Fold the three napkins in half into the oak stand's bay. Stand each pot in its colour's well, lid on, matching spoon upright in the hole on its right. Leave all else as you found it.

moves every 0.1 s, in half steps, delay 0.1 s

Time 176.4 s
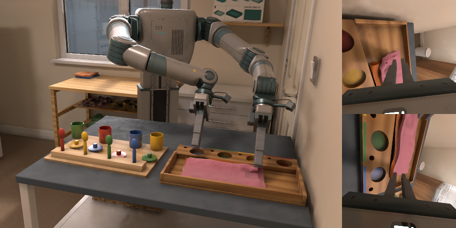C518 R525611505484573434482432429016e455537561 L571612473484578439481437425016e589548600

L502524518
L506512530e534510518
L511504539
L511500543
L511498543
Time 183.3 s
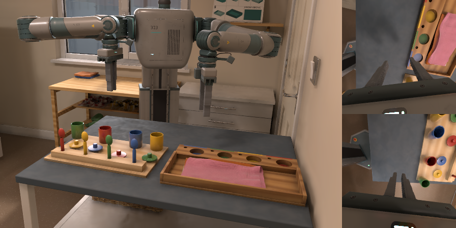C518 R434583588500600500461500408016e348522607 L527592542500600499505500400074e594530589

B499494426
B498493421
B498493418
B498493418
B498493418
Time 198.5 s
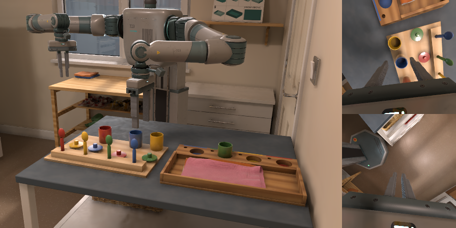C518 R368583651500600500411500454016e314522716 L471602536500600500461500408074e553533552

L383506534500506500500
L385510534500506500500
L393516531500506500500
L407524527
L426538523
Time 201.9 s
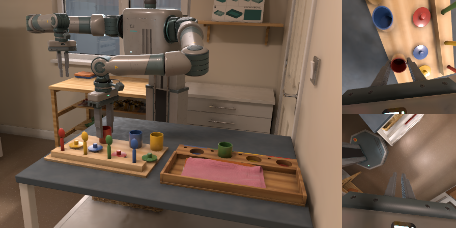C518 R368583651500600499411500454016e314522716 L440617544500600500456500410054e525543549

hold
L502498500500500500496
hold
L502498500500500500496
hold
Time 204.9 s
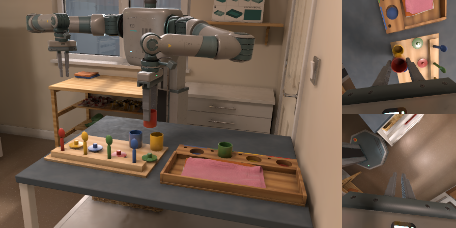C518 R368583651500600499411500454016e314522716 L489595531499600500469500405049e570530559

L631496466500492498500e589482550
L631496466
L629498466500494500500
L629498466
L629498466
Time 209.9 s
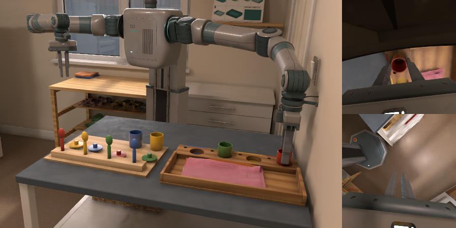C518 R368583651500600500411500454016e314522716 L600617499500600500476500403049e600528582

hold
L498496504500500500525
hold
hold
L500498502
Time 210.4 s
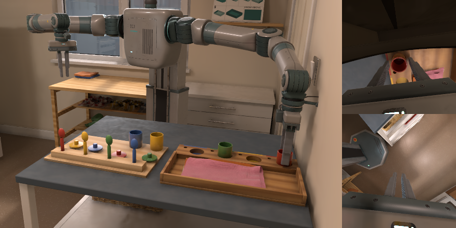C518 R368583651500600500411500454016e314522716 L600617500500600500476500403074e600527582

hold
hold
hold
hold
L497472504
L493448505
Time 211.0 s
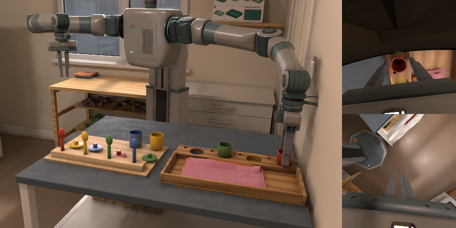C518 R368583651500600500411500454016e314522716 L600618500500600500476500403074e600527582

L485430506
L473428509
L452432518
L430440522
L413456527
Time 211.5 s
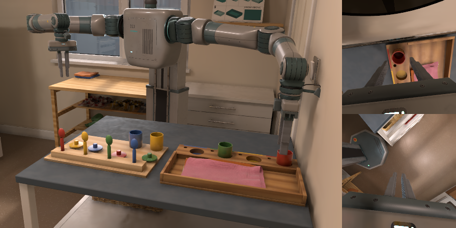C518 R368583651500600500411500454016e314522716 L595606501500600500476500403074e603524585

L405472529
L401486532
L397492532
L393496533
L389496533
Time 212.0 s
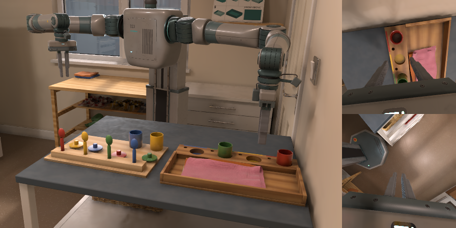C518 R368583651500600500411500454016e314522716 L577601506500600500476500403074e604524586

L385498536
L382498538
L380496539
L378496539
L376496539
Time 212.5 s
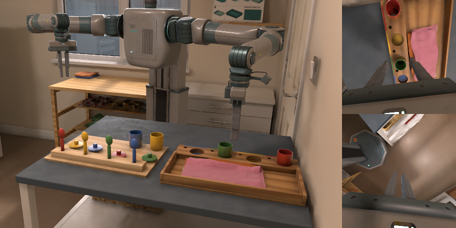C518 R368583651500600500411500454016e314522716 L554601512500600500476500403074e601525582

L376498539
L376496537
L377496537e450506452
L379496537e446508452
L381496536e442508451
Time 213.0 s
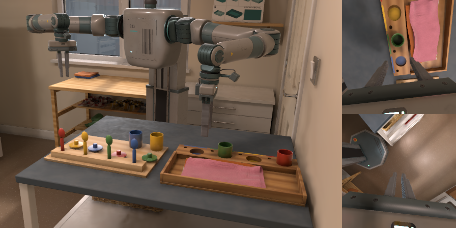C518 R368583651500600500411500454016e314522716 L530601519500600500476500403074e593527575

L383498536
L383502536
L385506536
L387512536
L397518532
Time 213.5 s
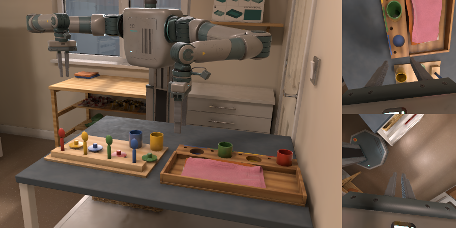C518 R368583651500600500411500454016e314522716 L508602525500600500476500403074e581530566

L409524527
L428540523e442520469
L446554517
L467566512
L483568506
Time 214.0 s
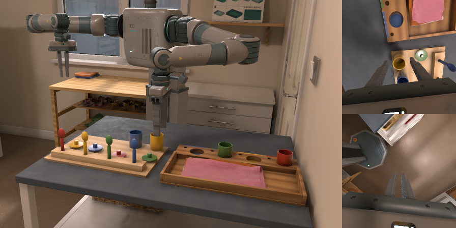C518 R368583651500600500411500454016e314522716 L492609530500600500476500403074e571534560

L495550505
L498528502
hold
hold
hold
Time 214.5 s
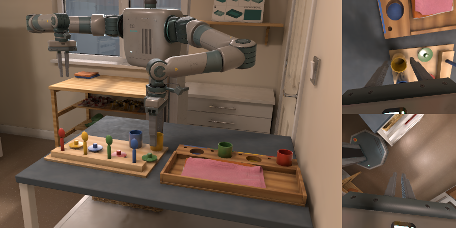C518 R368583651500600500411500454016e314522716 L491617530500600500476500403074e570537560

hold
L502498502500500500496
hold
L502498502500500500496
L502498502
L502498502500500500496
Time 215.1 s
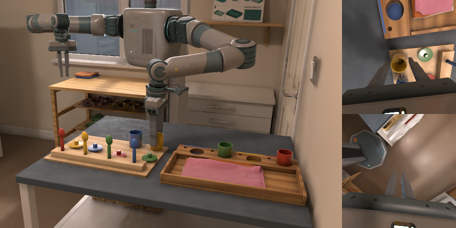C518 R368583651500600500411500454016e314522716 L491617530500600500476500403066e570537560

hold
L500498502500500500496
hold
L500498502500500500496
hold
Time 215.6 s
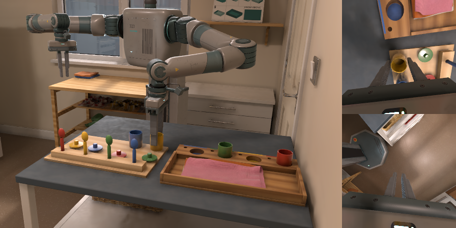C518 R368583651500600500411500454016e314522716 L491617530500600500476500403054e570537560

L500498502500500500496
hold
L500498502500500500496
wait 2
L502474502
L504450502500500500506
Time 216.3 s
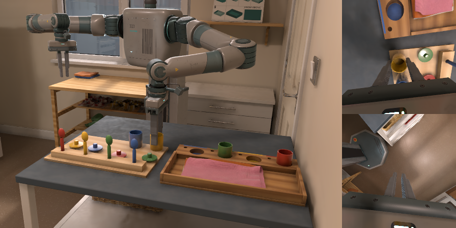C518 R368583651500600500411500454016e314522716 L491617530500600501476500403049e570537560

L510428499
L520422498
L541424491
L565430484
L584442478
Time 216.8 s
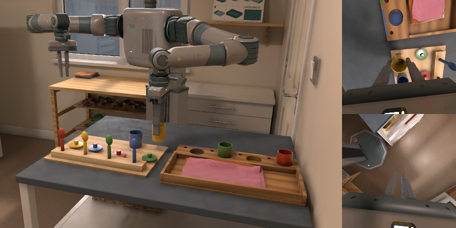C518 R368583651500600500411500454016e314522716 L493606529500600500476500403049e573533561

L598454474
L605464471e559474537
L609472471
L613478468
L617482468
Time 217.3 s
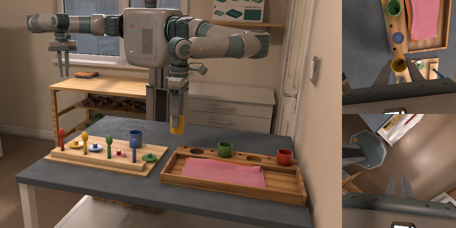C518 R368583651500600500411500454016e314522716 L513597523499600501476501403049e587527570

L621488467
L623490467
L621494467
L619496468
L619500470
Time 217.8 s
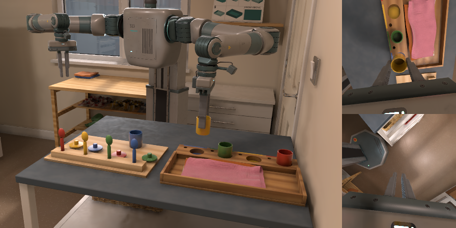C518 R368583651500600500411500454016e314522716 L534595517499600501476501403049e595525577

L617500470
L613500470
L612502473
L608510473
L604518476
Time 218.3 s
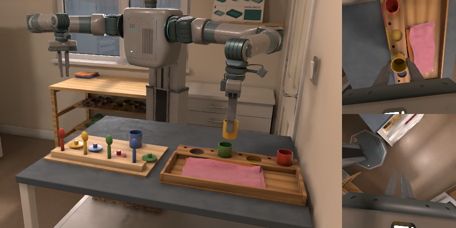C518 R368583651500600500411500454016e314522716 L559596510499600501476501403049e602524584

L588530477
L573542483
L551556490
L534562494
L518548498
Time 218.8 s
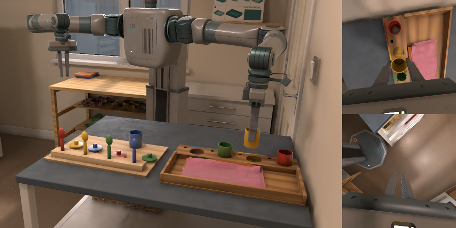C518 R368583651500600500411500454016e314522716 L573602506499600501476501403049e603524585

hold
L502508502
hold
hold
hold
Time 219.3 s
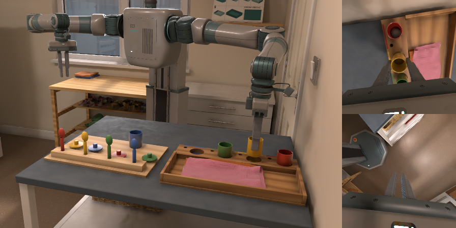C518 R368583651500600500411500454016e314522716 L576609506500600501476501403049e603525585

L500502502
L498508502
L498516502
L498520504
L500522504
L500524504
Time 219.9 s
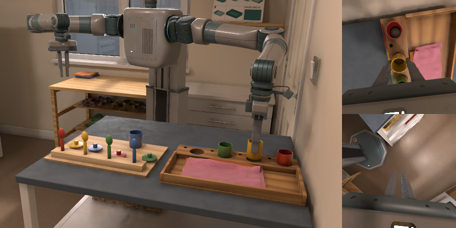C518 R368583651500600500411500454016e314522716 L576612506500600501476501403049e602526584

L498522502
L498520502
L498518502
L500514502
hold
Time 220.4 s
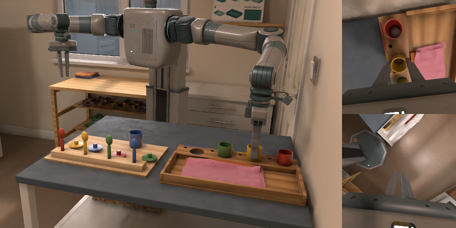C518 R368583651500600500411500454016e314522716 L576617506500600501476501403049e602527584

hold
hold
hold
L498496504498500500525
hold
hold
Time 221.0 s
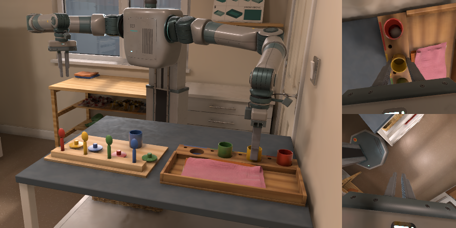C518 R368583651500600500411500454016e314522716 L576618506500600500476500403074e602527584

L500498502500500500500
hold
hold
hold
hold
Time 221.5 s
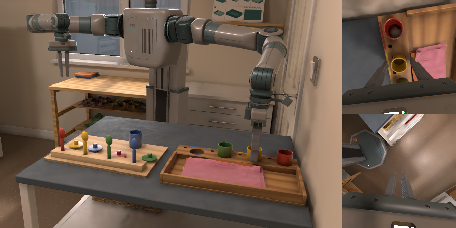C518 R368583651500600500411500454016e314522716 L576618506500600500476500403074e602527584

L497472504
L493446505
L483428506
L469426512
L448432518
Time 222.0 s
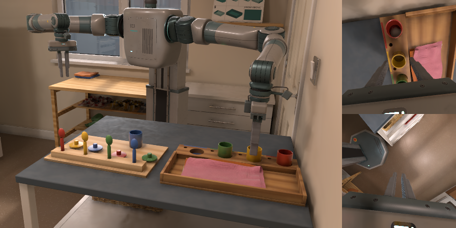C518 R368583651500600500411500454016e314522716 L574609506500600500476500403074e603525585

L426440523
L411458527
L401474530
L395488533
L391494533
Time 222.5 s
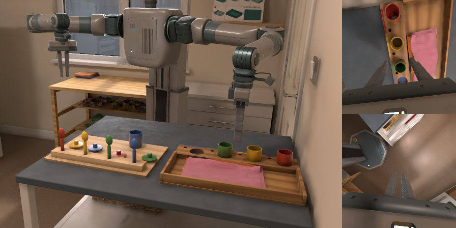C518 R368583651500600500411500454016e314522716 L557602511500600500476500403074e601525583

Re498500498 L387496536e470504467
L383496536500502500500e465504462
L379496537e459504459
L377498537
L374498537500502502500
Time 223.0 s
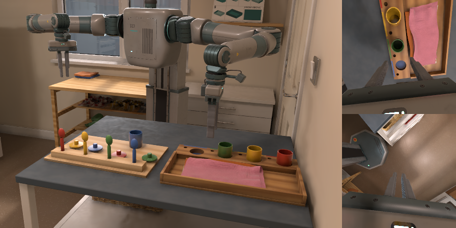C518 R368583651500600500411500454016e314522716 L535602517500600500475500403074e595526577

L374498537
L374498537500504502500
L374498537
L374498537
L376498537500502500500e421512447
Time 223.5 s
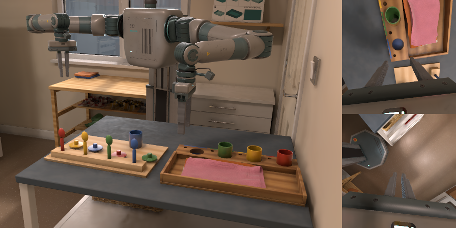C518 R368583651500600500411500454016e314522716 L510602523500600500474500403074e584529568

L377500537e415512448
L379500537500502500500e413510450
L379504537500504500500e410514452
L381510536e406514455
L389516533
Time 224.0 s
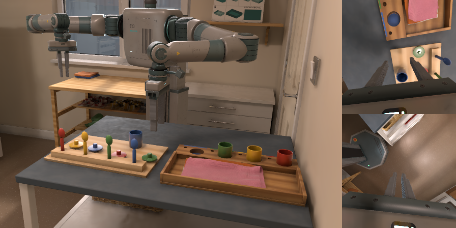C518 R368583651500600500411500454016e314522716 L489602529500600500472500404074e571531560

L403522530500502502500
L422536523
L442552517
L463564512
L481568506
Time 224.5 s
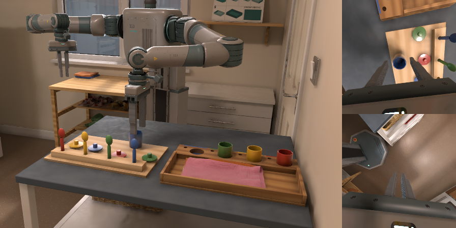C518 R368583651500600500411500454016e314522716 L472610534500600500471500404074e555536553

L493552505
hold
L500512502
hold
hold
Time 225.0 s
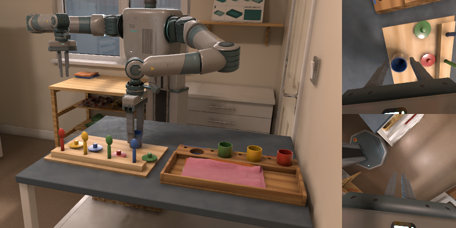C518 R368583651500600499411500454016e314522716 L471617534499600500471500404074e553540554

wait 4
L502498502
hold
hold
L502498502500500500496
hold
L500498502500500500496
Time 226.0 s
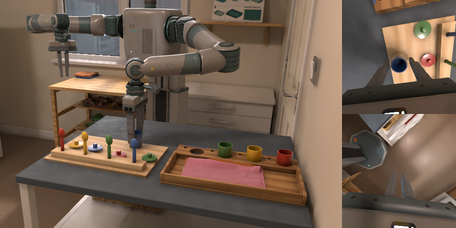C518 R368583651500600500411500454016e314522716 L471617534499600500471500404070e554540554

hold
L500498502500500500496
hold
L502498502500500500496
hold
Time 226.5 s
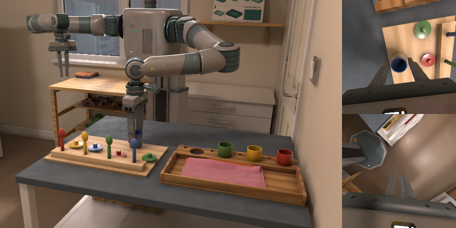C518 R368583651500600500411500454016e314522716 L471617534499600500471500404058e554540554

L502498502500500500496
hold
L500498502500500500496
hold
L500498502500500500496
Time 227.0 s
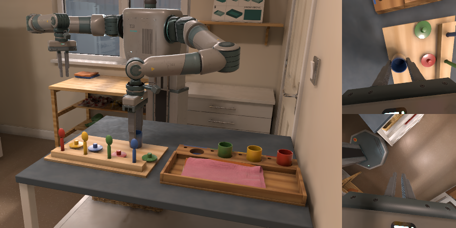C518 R368583651500600500411500454016e314522716 L471617534500600500471500404049e554540554

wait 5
L502474502
L506452499
L520436496
L535434492
L563442484500498500500
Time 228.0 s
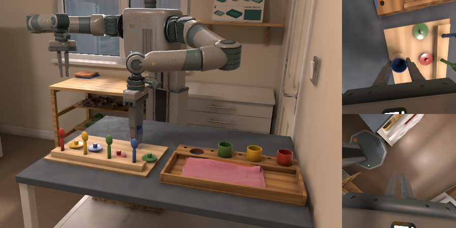C518 R368583651500600500411500454016e314522716 L473610534500600500471500404049e556536554

L584452478e563468521
L602466474500496498500
L608478473500496500500
L610488473500494500500
L611492471500494500500
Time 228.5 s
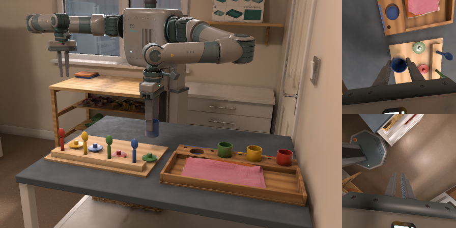C518 R368583651500600499411500454016e314522716 L491603529499600500473500404049e571532560

L611494471
L611496471500496498500
L609498471
L607500471
L601506472
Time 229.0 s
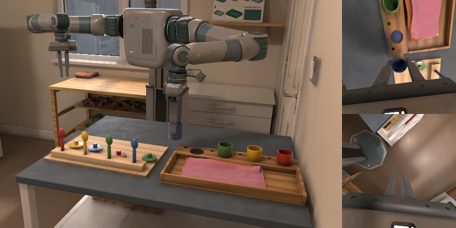C518 R368583651500600500411500454016e314522716 L512603523500600501476501403049e584530568

L594514475
L578526481
L563534486
L539528491
L522518497
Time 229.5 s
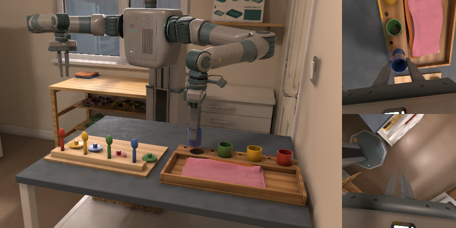C518 R368583651500600500411500454016e314522716 L526607519500600501476501403049e590529573

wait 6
L498496502
hold
hold
L498502502
L496506502
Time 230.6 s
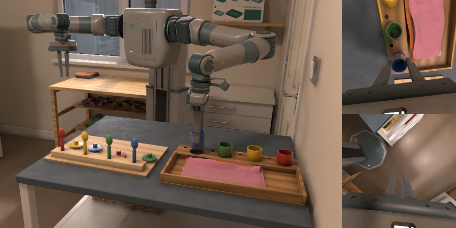C518 R368583651500600500411500454016e314522716 L528609518500600500476500403049e591529574

L496512502
L498516504
L498520504
L500524504e493502495
L498524502e493502495
